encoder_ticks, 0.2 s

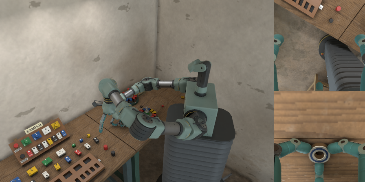R joints 78 18 -95 66 -125 92 -9, 593 -117 1, 0 0 -100, -86 -51 0, 35, tips 0 -25 132, 22 13 132, -22 12 132. L joints 127 42 -105 89 -107 126 -58, 490 263 380, 0 -1 -100, 50 -86 0, 142, tips 0 82 147, 71 -41 147, -71 -41 147. Torso joints 377. Base. Camera 144 1078 1159, 20 -81 -55, -97 -23 -2
2936,2253,965,2794,631,3098,1942,35,0,-25,132,22,13,132,-22,12,132,3496,2525,856,3059,826,3483,1385,142,0,82,147,71,-41,147,-71,-41,147,377,0,0,2048

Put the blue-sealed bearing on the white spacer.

2958,2268,965,2830,635,3118,1951,20,0,-20,129,14,8,128,-13,8,127,3496,2525,857,3060,826,3483,1386,142,0,82,147,71,-41,147,-71,-41,147,377,0,0,2048
